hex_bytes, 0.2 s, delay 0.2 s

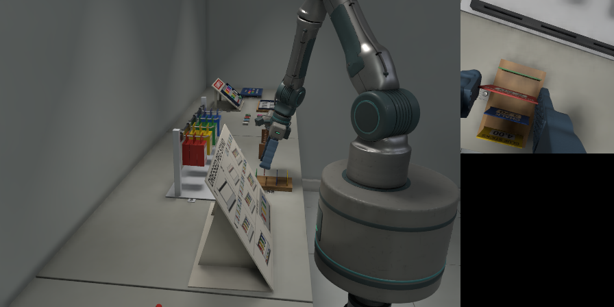R 130 527 1387, -30 95 4, 12 0 99, 69. Base. Camera 611, 0 34 94, 100 -1 0

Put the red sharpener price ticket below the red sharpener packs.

9887608817FA7F67FD488800800800
